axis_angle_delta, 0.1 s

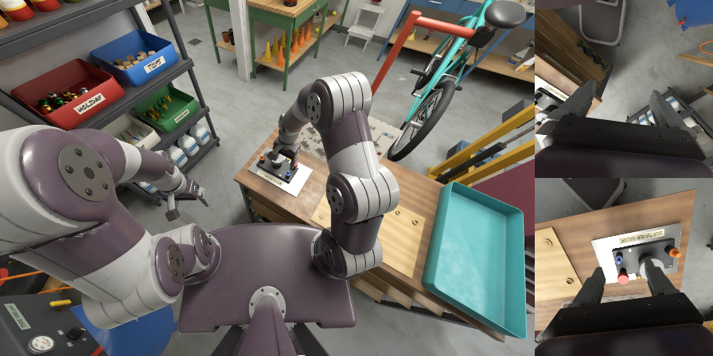R 442 -88 203, 0 1 -100, 57 82 1, 70. L 235 248 280, 0 0 -100, 0 100 0, 94. Base. Camera 6 -1 855, 48 -1 -88, -3 -100 0

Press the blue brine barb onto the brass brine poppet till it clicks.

right position: -0.3 1.2 1.3; rotation: 0.15 0.99 -0.03 0.3; gripper: 9.4
left position: 0.0 0.0 0.0; rotation: 0.36 -0.93 0.03 0.1
base: 0.0 0.0 0.0
